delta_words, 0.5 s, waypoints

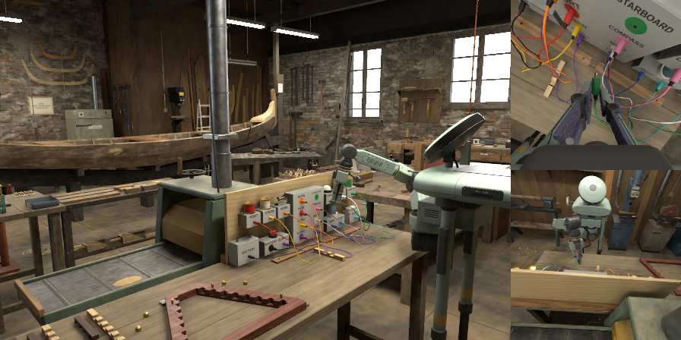R 397 459 1905, -22 97 7, 30 0 95, 13. Base. Camera 698, 0 16 99, 100 2 0

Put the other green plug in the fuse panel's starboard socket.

R left 41 up 6 away 40 cw 29 tipleft 1 close 5 B500500500
